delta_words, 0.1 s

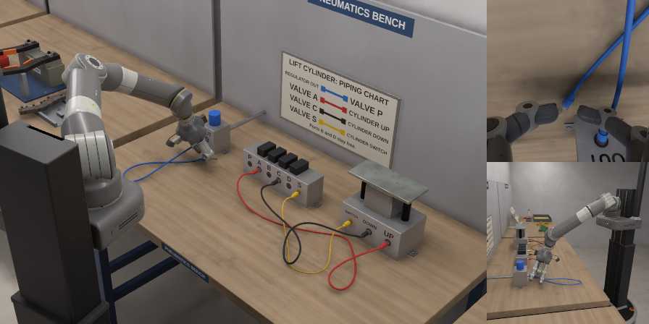R -146 1368 2157, 26 94 24, -58 -5 81, 23, tips 0 -24 158, 30 123 159, 0 22 160, -30 125 157. Base. Camera 1401, 0 54 84, 100 0 0

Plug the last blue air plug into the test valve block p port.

R left 5 down 14 away 4 tipaway 0 open 1t500500500i500502498m500501500r500500500 B500500500
